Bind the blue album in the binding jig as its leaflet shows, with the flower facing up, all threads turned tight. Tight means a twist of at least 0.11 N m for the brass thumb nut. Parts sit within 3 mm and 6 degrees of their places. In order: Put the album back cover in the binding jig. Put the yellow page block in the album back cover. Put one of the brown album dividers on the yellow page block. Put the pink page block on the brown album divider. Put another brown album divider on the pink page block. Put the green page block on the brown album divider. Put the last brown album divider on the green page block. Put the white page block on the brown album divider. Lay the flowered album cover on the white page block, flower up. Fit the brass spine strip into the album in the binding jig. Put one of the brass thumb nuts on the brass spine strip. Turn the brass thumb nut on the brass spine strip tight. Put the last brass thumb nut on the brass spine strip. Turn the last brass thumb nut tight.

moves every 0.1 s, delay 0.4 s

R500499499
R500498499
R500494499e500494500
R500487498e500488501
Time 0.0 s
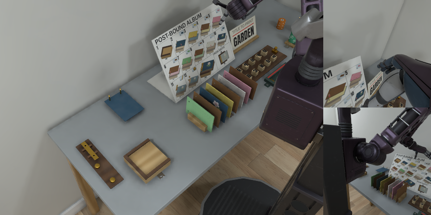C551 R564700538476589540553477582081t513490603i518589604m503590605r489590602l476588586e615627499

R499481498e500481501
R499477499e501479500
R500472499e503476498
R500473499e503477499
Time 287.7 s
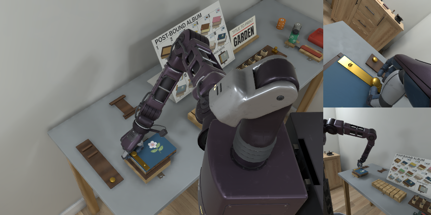C551 R471761406500600500425500434014t514520591i514558592m506536562r492534555l482533550e518662440

R500500499501469500500e485500496
R501501500501474499500
hold
R500500499500498499500
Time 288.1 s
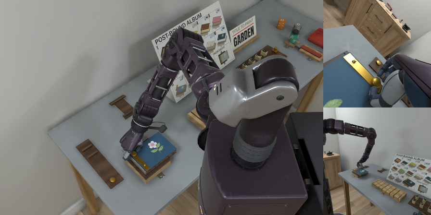C551 R471761406499600499441499420014t514520591i514558592m506536562r492534556l482533550e514660440

hold
hold
Rt500504500i500496500
Rt501505500i501494500
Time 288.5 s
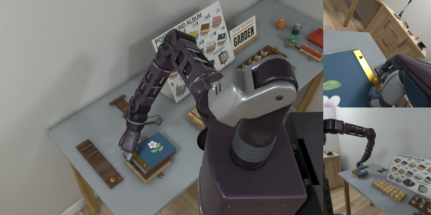C551 R471762406500600500460500408014t514520591i514558592m506536562r492534556l482533550e510661439

Rt500505500
R500499499t500501500i501494500
R500499498500502500500t500497500i501494500e505502501
R500499498500505500500t500504498i501494497m500500499r500500499e508501502
R500500499500512500500t501512494i502489493m500500498r500500498l500500498
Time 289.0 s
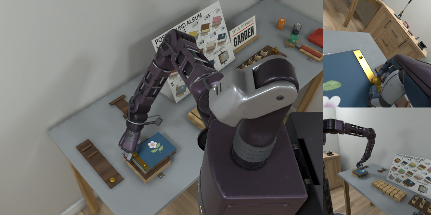C551 R471762406500600500460500408009t515523591i515554592m506536562r492534556l482533550e510661438

R500500500500520501500t502519491i503486489m500500497r500500497
R500499499500524501500l501500498
R500499499501524500500t503519490i503484490m500500497r500500498l501500498
R500499499501521500500t504519490r500500498
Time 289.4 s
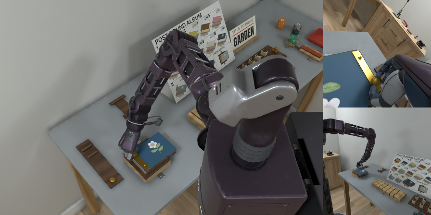C551 R471762406500600500456500410008t514523591i515550592m506536562r492534555l482533550e512661439

R500499499500518500500t505519490m500500497r500500498l500500498
R500499499500515500500
R500499499500517499500m500500497r500500498l500500498
R500499499500519500500
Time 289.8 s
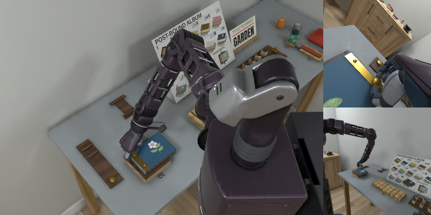C551 R471762406500600500429500430007t512524591i516551591m506536558r492533552l483533547e518662440

R500499499500517500500r500500498l500501498
R500499499500510500500t506519489m500501499r499501498
R500499499t504512494i501489494r500500499
Rt501502499i500498499m500500501r500500501l500499501
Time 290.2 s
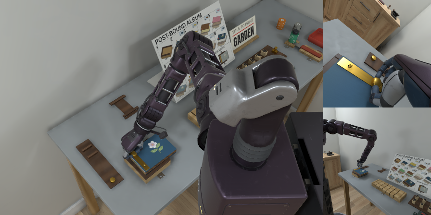C551 R471762406500600500414500449007t512524591i516551592m506536555r492533550l482533545e525665440

Rt500498500i500502500m500499501l500499501
R500499500501501500500t500496501i500504500
Rt500494500i499507500m500500501r500500501l500500501
Rt502495499i499507499m500500504r500500502l500500502
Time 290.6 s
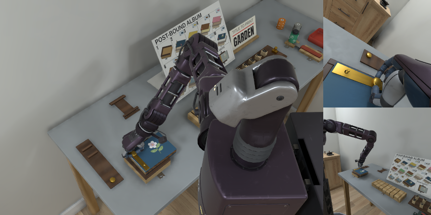C551 R471762406500600499409500459007t511524591i516551592m506537554r492534548l482534544e527666440

Rt502499499i498504500m500500505l500500503
Rt502502499i499501500m500500505r500501504l501499502
R500500499500498500500m500500504l501499502
R500500498500493500500t501501500l500500501
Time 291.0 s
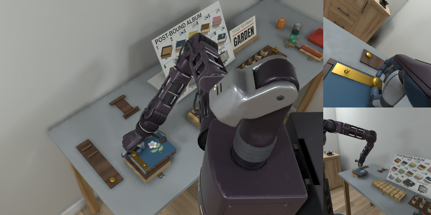C551 R471761406500600500408500460014t511520592i516556592m506536555r492533550l482533545e527666440

R500500499500489500500r499500502l500500501
R500499499500487500500l500500501
R500499499500487500500l500500501
R499499499500487500500
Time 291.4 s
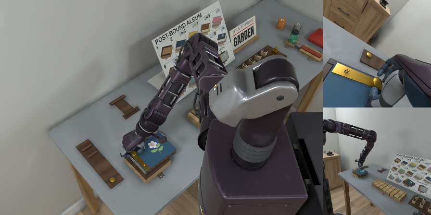C551 R471762406500600500409500458014t513520590i514559592m506536561r492534554l483532548e526666440

R500500499500488500500l500501501
R500499499500485500500
R501500499500482500500
R500499500500480500500
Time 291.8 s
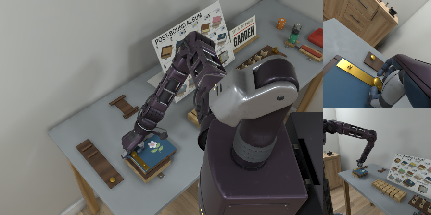C551 R471761406500600500418500442014t514520591i514559592m506536562r491534555l482532549e522664441

R501500499500479499500
R500500499501484499500
R500500499501492499500
R500500499
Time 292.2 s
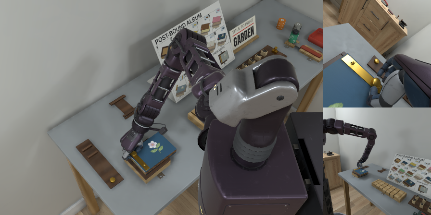C551 R471761406499600500434499425014t514520591i514559592m506536562r491534555l482533550e515661440

hold
Rt500501500i500498500
Rt501505500i501495500
hold
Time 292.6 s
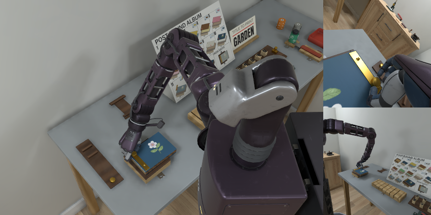C551 R471761406500600500449500414014t514520591i514559592m506536562r491534555l482533550e512660439

Ri500495500
Rt500498500i500495500
R499499499500501500500i500495500
R499500499500503500500t500503498i501496498
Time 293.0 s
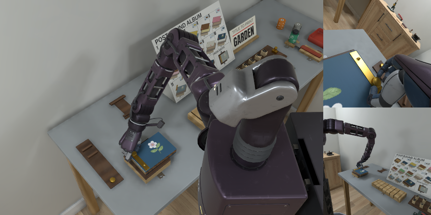C551 R471761406500600500449500414010t514523591i515555592m506536562r491534555l482533550e512660439

R500500500500510500500t501512495i502491494m500500498r500500498l500500498
R500500500500518501500t502517493i503488492m500500497l501500498
R500500499500520501500t500510496i501493496r500500497
R500500499500516500500t501507497i500495497m500500497l501501498
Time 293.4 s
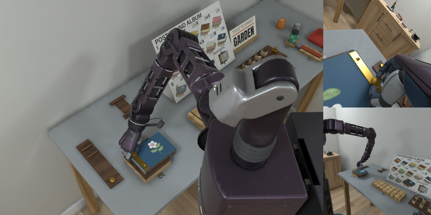C551 R471761406500600500447500415009t514522591i515551592m506536562r491534555l482533550e512660439

R501500499500513500500t501508497i498493496m500500497r500500498l501500498
R500499498500512500500t502506498i500494497r500500498l500500498
R500499499500512500500t502506497i500493496m500500497r500500498l500500498
R500499499500512500500t503509496i501491496r500500498
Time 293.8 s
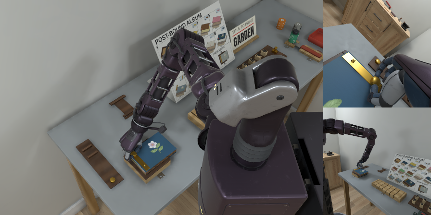C551 R471762406500600500428500430007t513525590i516552591m506536559r491534553l482533548e517662440

R500499500500512500500t502508496i501493496m500500497r500500498l500500498
R500499500500513500500t502509496i502492496m500501498r500501498l500501498
R499499500500516500500t502510495i502490495r500501498
R499499500501520500500t503512494i502488494
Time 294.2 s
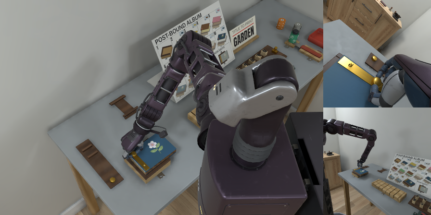C551 R471762406500600500417500444007t514524591i515552591m506536555r491534550l482534545e523665440

R499499500501518500500t504514492i502487492m500501499r500501499l500501499
R499499500500510500500t504516492i502485491r500501499
Rt502508496i501492496
Rt499500500i499500500m500499501r500499500l500499501
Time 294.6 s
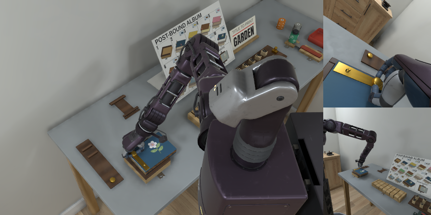C551 R471762406500600500407500464007t513525591i516552591m506537553r492535548l482534543e529668440

Rt499498500i499502500m500499501r500499501
Rt500495501i500504500
Rt500496500i500504500
hold
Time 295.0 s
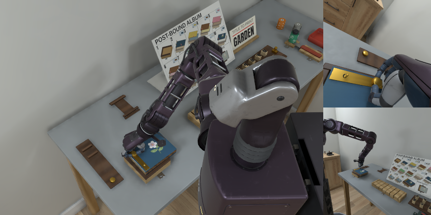C551 R471762406500600500404500472008t512525591i516552591m506538552r492535547l481535543e530669440

Rt501500499i499503500m500500504r500500502l501499502
Rm500500505r500498503l501499503
R500499499500496500500m500499506r500499505
R500499499500490500500t501500500m499500505
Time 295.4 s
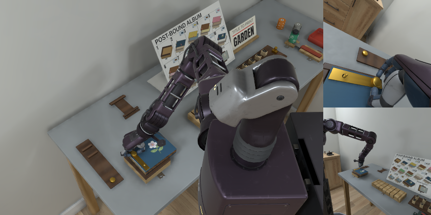C551 R471762406500600500404500472014t512520591i515556592m506537553r492534548l481534544e530669440

R500500499500485500500t501500500m499500504r500501503l500500501
R500500499500482500500r500500502l500500501
R500499499500482500500l500500501
R500499499500485500500r500500501l500500501
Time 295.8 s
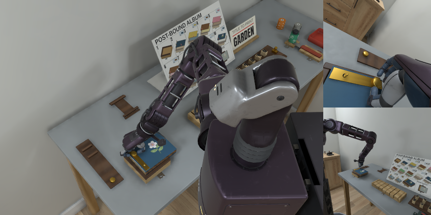C551 R471761406500600500406500466014t513520590i515558592m506536560r492533553l482533547e529668440

R500499499500488500500l500500501
R500500499500490500500l500500501
R500500499500490500500l500500501
R501500499500490500500l500500501
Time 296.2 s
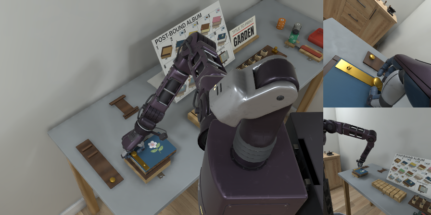C551 R471761406500600500417500444014t514520590i515558592m505536562r492533555l482533548e524665441

R501500499500490500500
R501500499501490500500l501500501
R500500499501487500500
R499500498500477500500e484500496
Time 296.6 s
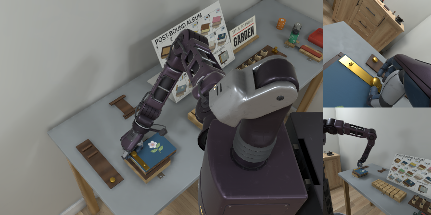C551 R471761406499600499426499432014t514520590i515558592m505536562r492533555l482533549e518662440

R500500499500469499500e486501496
R502500500501478498500
R501500500501491499500
R500500499500498500500
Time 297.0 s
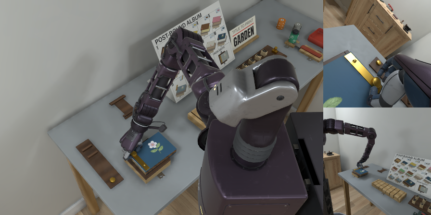C551 R471761406499600500443499418014t514520590i515558592m505536562r492534555l482533550e513660439

hold
hold
R500499499t501505500i500495500
hold
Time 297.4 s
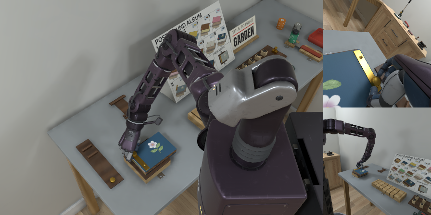C551 R471761406500600500461500408014t514520590i515558592m505536562r492534555l482533550e510661439

R500499498i500495500
Rt500498500i501495500
Ri501495500
Rt500499499i500499499
Rt501508497i501495496m500500499r500500499l500500499
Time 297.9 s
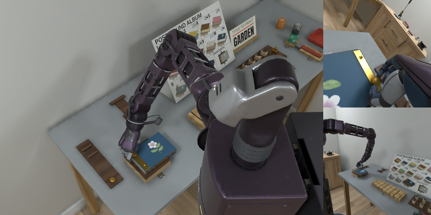C551 R471761406500600500461500408009t514524591i515554592m505536562r492534555l482533550e510661439

Rt501515494i502489493m501500497r500500498l500500498
Rt502518492i503485491r500500497
Rm500500497l500500498
Rt502517492i503484491m500500497r500500498l501500498
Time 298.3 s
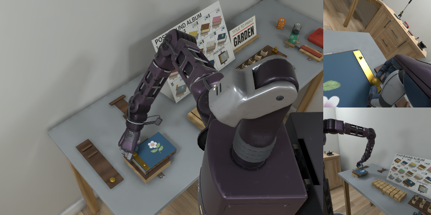C551 R471761406500600500461500408010t514522590i515552592m505536562r492534555l482533550e510661439

R500500499500502500500r500500498
R500500499500505500500m500500497r500500498l500500498
R500500499500513500500r500500498l500500498
R499501499500521500500
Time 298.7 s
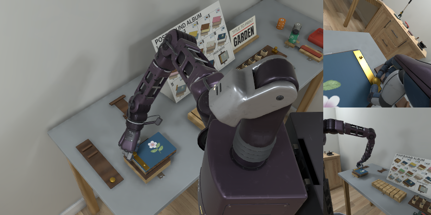C551 R471761406500600500461500408007t515524590i515552591m505536558r492533552l482533547e510661439

R499501499500525500500m500500498r500500498l500501498
R499501499501525500500
R499501499501521500500
R499501499500517500500t507517491m500501499r500501499l500501499
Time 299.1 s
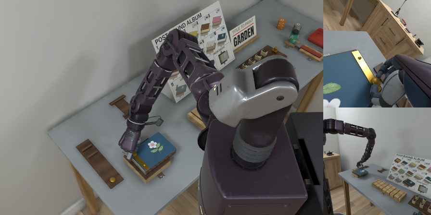C551 R471761406500600499450499414007t513524590i516552591m505536555r492533550l482533545e513661439

R499501499500515500500
R499501499500516499500
R500501498500519499500
R500500498500519500500t509516492r499501499
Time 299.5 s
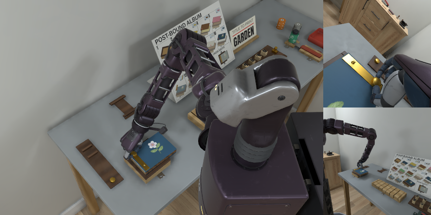C551 R471761406500600500423499436007t510525590i516552591m505537553r492533548l482534543e520663440

R500500498500512501500
R500500499t506512495i501488494r500501500
Rt501504499i500496499r501500500
Rt499499500i501501500r501499501
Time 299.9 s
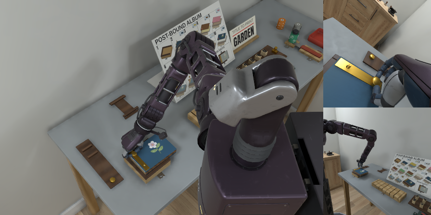C551 R471762406501600500412500453006t510525590i516552591m505537553r492534548l482535543e526666440

Rt499497500i501503500
Rt499495500i500505499
hold
Rt500499500i499503500m500500501r500500501l500499501
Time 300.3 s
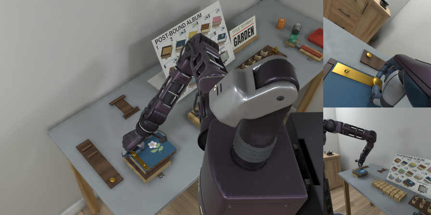C551 R471761406500600500409500459007t511525591i515552592m505537553r492535547l482535543e528666440

Rt502500500i499502500m500499505
Rt503500500m500498506r499500504l500499504
R500500499500495500500t503500500m500499506l500499503
R500499499500490500500t503500500m500500505
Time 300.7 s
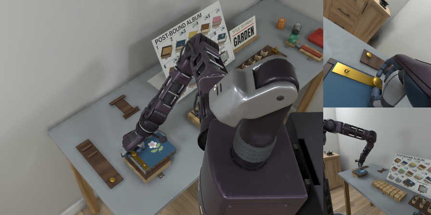C551 R471762406500600500409500459014t509520591i515557591m505537553r493534548l482535543e528667440

R499499499501488500500r500500502l501499503
R499499499501487500500
R500499499500487500500r500500502
R500499500500488500500r500500502l500500501
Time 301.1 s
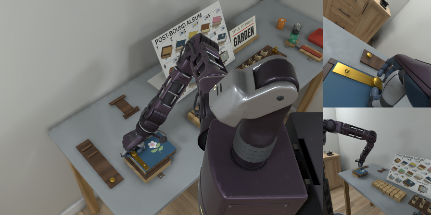C551 R471762406500600500411500455014t512520591i514558591m505536559r492534552l482533546e526666440

R500500499500487500500l500500501
R500500499500484500500
R501500499500480499500r500500501
R501500499500479499500
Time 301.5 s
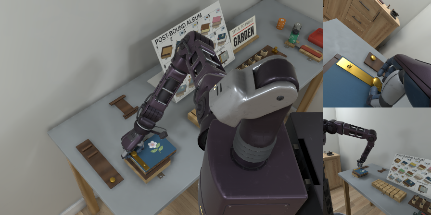C551 R471761406499600500420499440014t514520591i514558591m505536562r492534554l483533549e521663441

R500500499501481499500
R500500499501489499500m500500501
R500500499500496500500
hold
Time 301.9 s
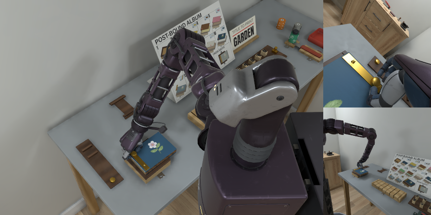C551 R471761406499600500438499422014t514520591i514558591m505536562r492534555l482533550e514660440

hold
Rt500505500i500495500
hold
hold
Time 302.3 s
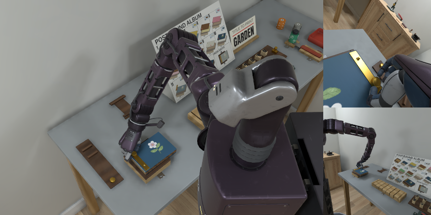C551 R471761406500600500449500414014t514520591i514558591m505536563r492534556l482533550e511660439

Rt500498500i500495500
R500499499500502500500
R500499499500505500500t500499499i500499500
R500500499500513500500t501507497i501494497m500500498r500500499l500500499
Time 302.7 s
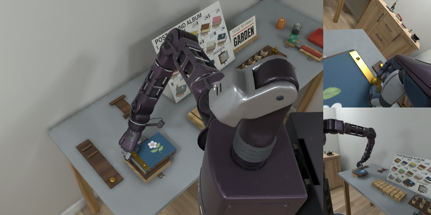C551 R471761406500600500449500414009t514523591i515554591m505536563r492534556l482533550e511660439

R500500499500519500500t501514494i502489493m500500497r500500497l500500498
R500500499500519500500
R500499499500516500500t502513495i502488494m500500497l501500498
R500499499500513500500t504514494i503487493m500500497r500500498l501501498
